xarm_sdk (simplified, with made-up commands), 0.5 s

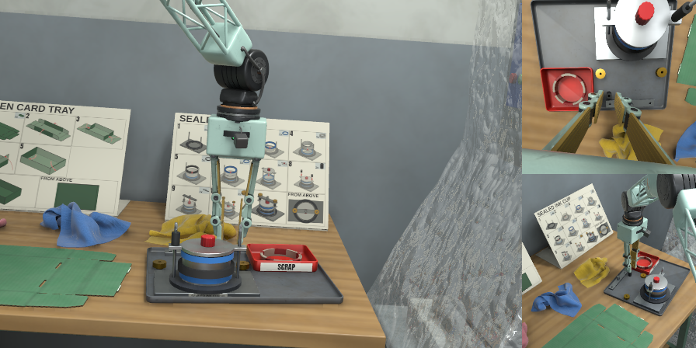R 817 -571 69, -1 1 -100, 1 100 1, 30. Camera -554 -596 451, 98 -2 -18, -1 -100 7
arm.set_servo_cartesian([817.2, -570.7, 69.3, 179.7, -0.6, 179.6])
arm.set_gripper_position(145)

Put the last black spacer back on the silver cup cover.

arm.set_servo_cartesian([817.2, -570.6, 64.0, 180.2, 0.2, 179.6])
